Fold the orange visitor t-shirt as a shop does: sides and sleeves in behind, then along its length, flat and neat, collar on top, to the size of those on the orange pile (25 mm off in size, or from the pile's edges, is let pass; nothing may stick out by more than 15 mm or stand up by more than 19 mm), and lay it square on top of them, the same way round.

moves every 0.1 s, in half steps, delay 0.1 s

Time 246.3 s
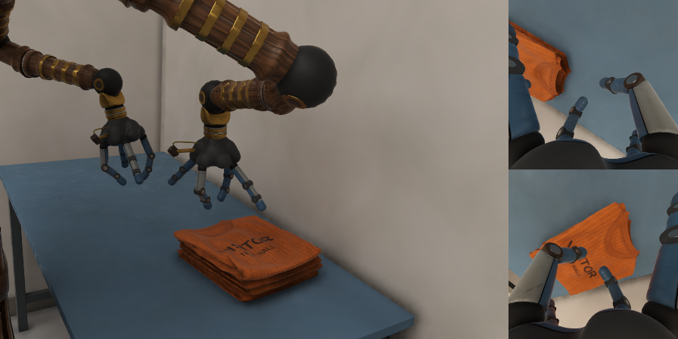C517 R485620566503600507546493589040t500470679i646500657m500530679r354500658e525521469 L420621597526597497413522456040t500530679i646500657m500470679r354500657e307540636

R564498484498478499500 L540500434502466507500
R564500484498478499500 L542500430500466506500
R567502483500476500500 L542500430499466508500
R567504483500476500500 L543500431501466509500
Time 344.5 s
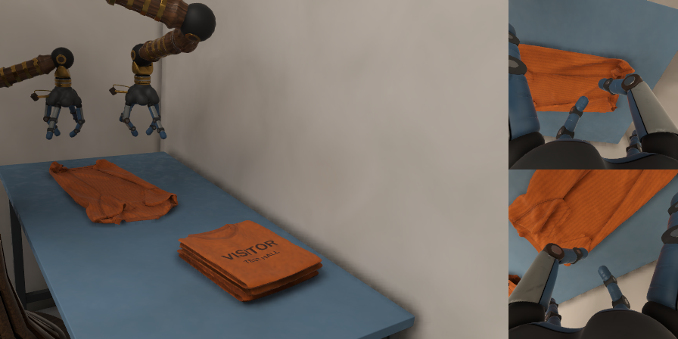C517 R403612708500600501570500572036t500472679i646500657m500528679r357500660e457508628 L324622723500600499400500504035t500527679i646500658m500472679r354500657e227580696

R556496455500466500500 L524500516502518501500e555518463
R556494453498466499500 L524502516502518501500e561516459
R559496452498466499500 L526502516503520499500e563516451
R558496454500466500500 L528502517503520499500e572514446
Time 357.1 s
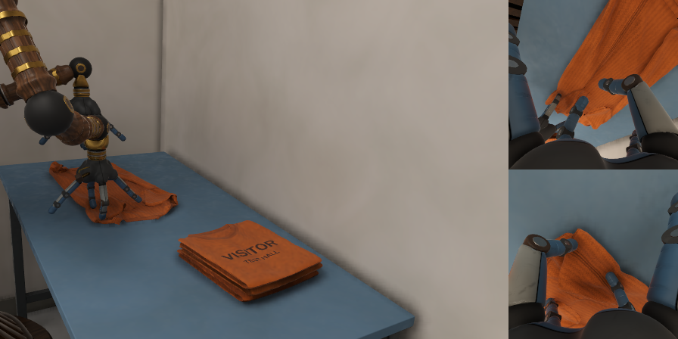C517 R379665642500600500446500584085t500448679i646500657m500552679r357500660e381564542 L347628707506599488454514588035t500527679i646500658m500472679r354500657e251586674

L496500499
hold
R498500499
R498502499
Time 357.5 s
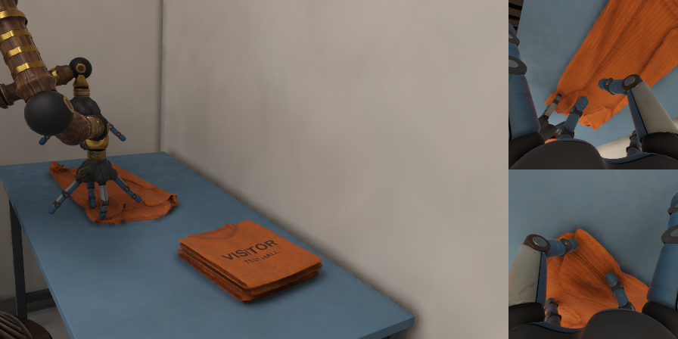C517 R379665642500600500446500584085t500448679i646500657m500552679r357500660e381564542 L347628707506599488454514588035t500527679i646500658m500472679r354500657e251586674

hold
R497502501
hold
R498502499
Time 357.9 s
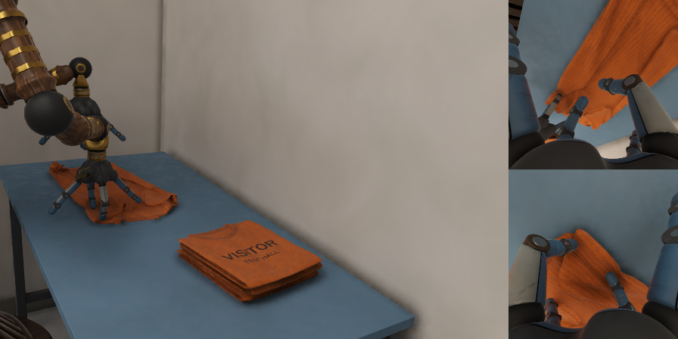C517 R379666642500600500446500584085t500448679i646500657m500552679r357500660e381564542 L347628707506599488454514588035t500527679i646500658m500472679r354500657e251586674

R496502499
hold
R497500501
hold
R498500499m500501500
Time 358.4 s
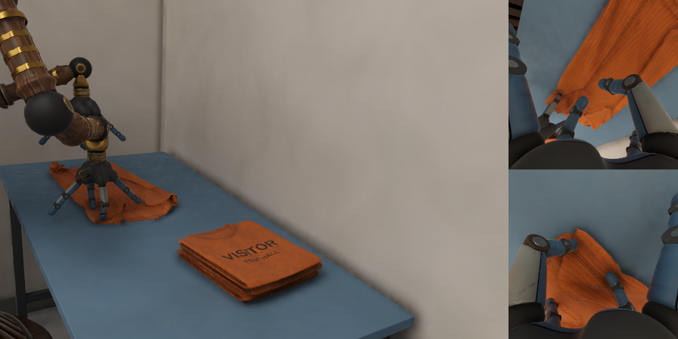C517 R379667642500600500446500584085t500448679i646500657m500552679r357500660e381564542 L347628707506599488454514588035t500527679i646500658m500472679r354500657e251586674

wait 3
R496500499
R494500498
R493500497
R491500496
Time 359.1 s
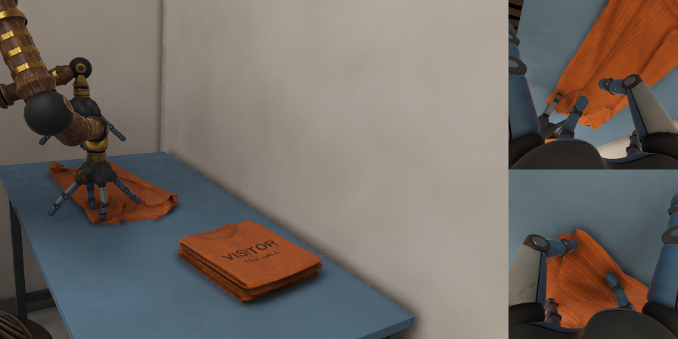C517 R379667641500600500446500584085t500448679i646500657m500552679r357500660e381564542 L347628707506599488454514588035t500527679i646500658m500472679r354500657e251586673

R489500494
R488500493m501501501
R488500493
R488500493
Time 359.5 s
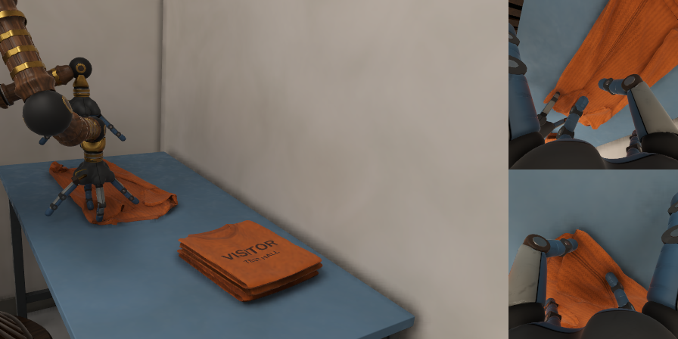C517 R377667640500600500446500584085t500448679i646500657m499552679r357500660e381564541 L347628707506599488454514588035t500527679i646500658m500472679r354500657e251586674

R488502493t500500501
R487502495
R489502496m502501500
R489502494
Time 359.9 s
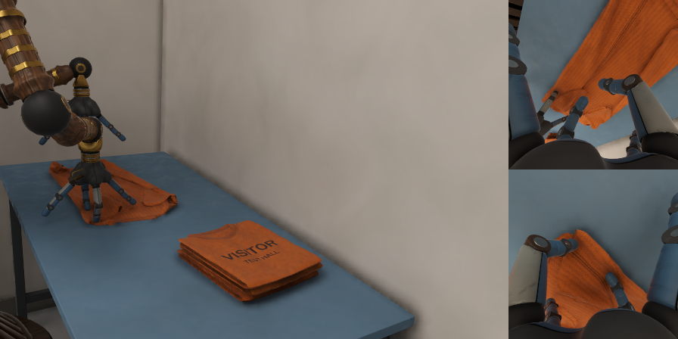C517 R374667639500600500446500584085t500448679i646500657m499552679r357500660e380564540 L347628707506599488454514588035t500527679i646500658m500472679r354500657e251586673

R489502494
R489502496t500499500
R491502496
Rm502500501
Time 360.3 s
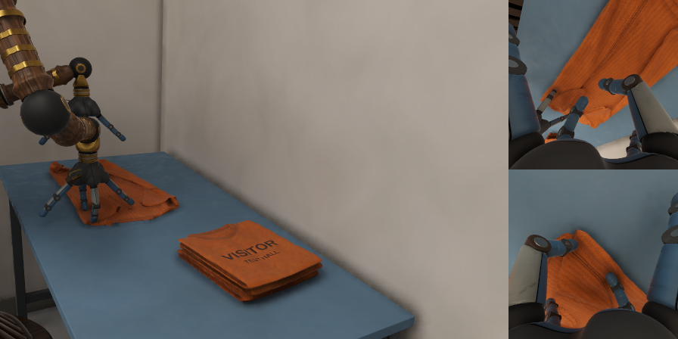C517 R373667638500600500446500584085t500448679i646500657m499552679r357500660e380563539 L347628707506599488454514588035t500527679i646500658m500472679r354500657e251586673

hold
R496502500t500499500
Rm503501500
Rt500499499m503501500
R496494499t500498499m503503500
R496478500t500497500
R497466501t500498500
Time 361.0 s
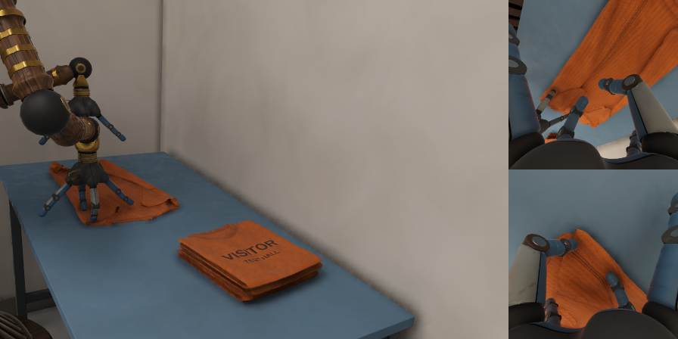C517 R373666637500600500446500584086t500447678i646500657m501553679r357500660e380563539 L347628707506599488454514588035t500527679i646500658m500472679r354500657e251586673

R501464503t500500501m498500500
R501464503
R501466503t500501500e503498499
R502468505e501500503
